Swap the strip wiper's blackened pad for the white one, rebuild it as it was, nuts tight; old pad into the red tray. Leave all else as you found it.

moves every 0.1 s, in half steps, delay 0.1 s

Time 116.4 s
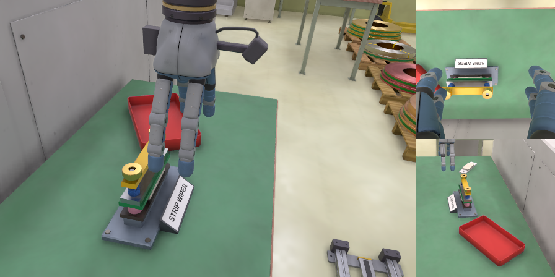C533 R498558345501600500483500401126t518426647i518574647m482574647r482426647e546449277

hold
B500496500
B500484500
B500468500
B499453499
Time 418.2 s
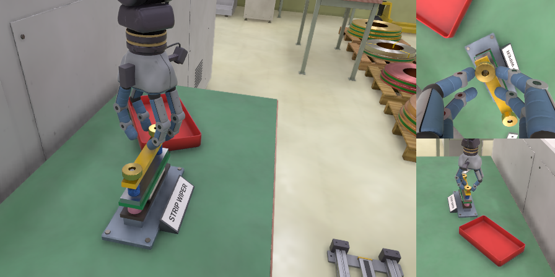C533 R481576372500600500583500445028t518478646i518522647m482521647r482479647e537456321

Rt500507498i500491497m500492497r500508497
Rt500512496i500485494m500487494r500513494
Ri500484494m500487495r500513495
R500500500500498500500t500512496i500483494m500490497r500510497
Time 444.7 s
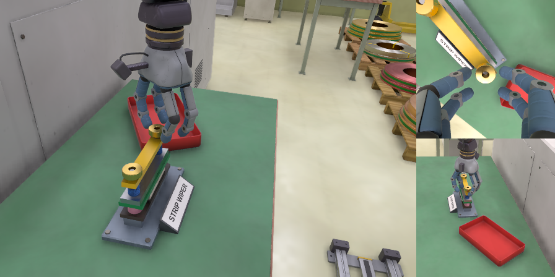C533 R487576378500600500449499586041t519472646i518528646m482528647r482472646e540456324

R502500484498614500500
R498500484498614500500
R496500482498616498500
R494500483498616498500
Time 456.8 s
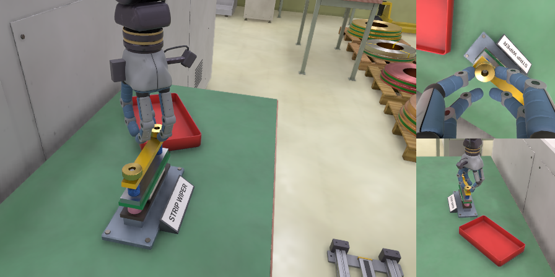C533 R479576373500600500552500415027t519478647i518521647m482514645r482487645e536457322

R497500510498574500500i500502500m500503500r500497500
R498500514498600500500t500497500i500504500m500504500r500495500
R500500518498614500500t500494500i500507500m500508501r500490501
R502500518500616500500t500494499m500510501r500489501
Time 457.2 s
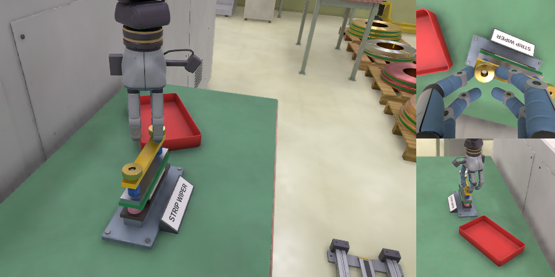C533 R479576375500600500509500400030t519476647i518523647m482517645r482484645e535458324

R508500517500616500500t500497499i500503500r500491501
R510500515500616500500m500505501
R512500513498616500500
R513502511498616500500m500502500r500498500
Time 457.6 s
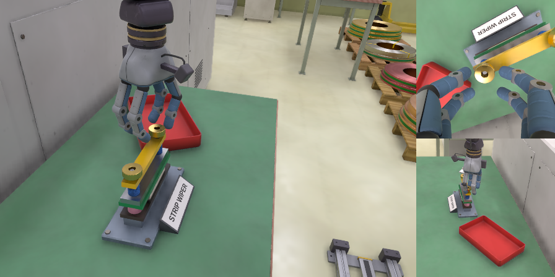C533 R480576379500600501427500432041t519472646i518528647m482527646r482473646e536458325

R517502506498616498500m500501500
R518500502498616498500
R518500500500616500500
R518500498500616500500
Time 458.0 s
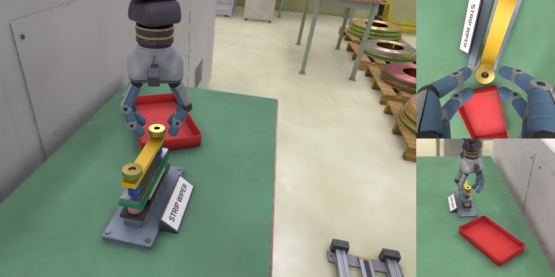C533 R484576380500600500400500506040t519472646i518528647m482528646r482472646e538458326

R515500494500616500500
R513500490498616500500
R511500487498614500500
R508500485498616500500
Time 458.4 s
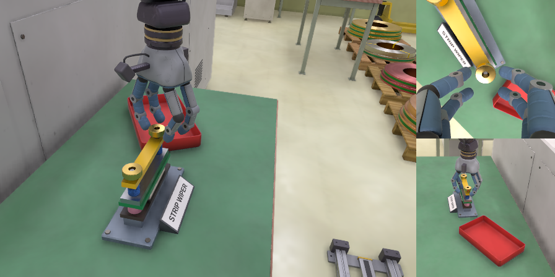C533 R487576379500600500436500577040t519472646i518528647m482528646r482472646e539456324

R506500481500616498500
R502500482500616498500
R498500482500616500500
R496500484498616500500
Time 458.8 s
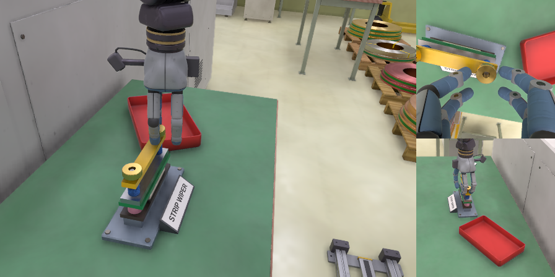C533 R488576375500600500511500599040t519472646i518528647m482528646r482472646e540455322

R492500485498616500500
R488500487498616500500
R486500487500616500500
R485500492500616500500
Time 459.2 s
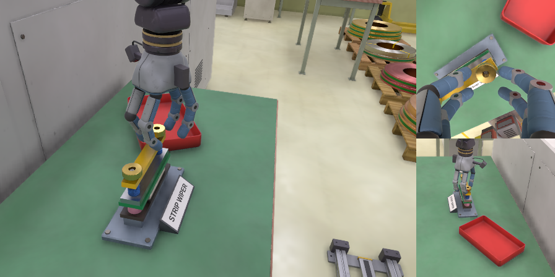C533 R486576372500600500580500560040t519472646i518528647m482528646r482472646e539455321

R483500496500616500500
R482500500498616500500
R482500502498616500500
R484500504498608500500
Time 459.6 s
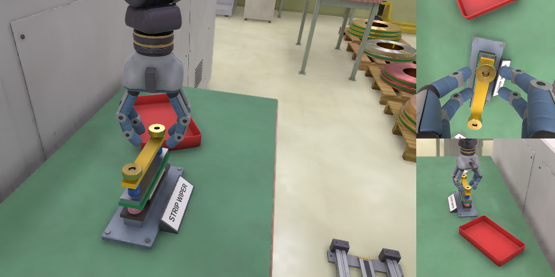C533 R482576372500600500599500483040t519472646i518528647m482528646r482472646e538456321

R490500503500570498500
R496502500500530498500
R500502500500506500500
hold
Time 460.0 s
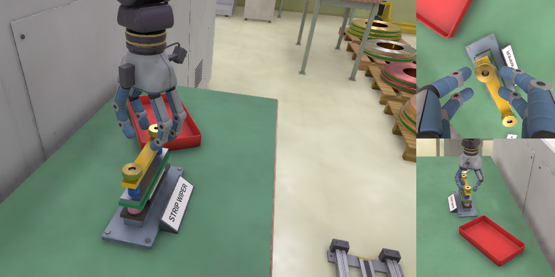C533 R481576372500600500583500444040t519472646i518528647m482528646r482472646e537456322

Rt500501500i500498500m500499500r500501500
Rt500505500i500494500m500495500r500504500
Rt500508500r500508500
Rt500505500i500494499m500495500r500506500
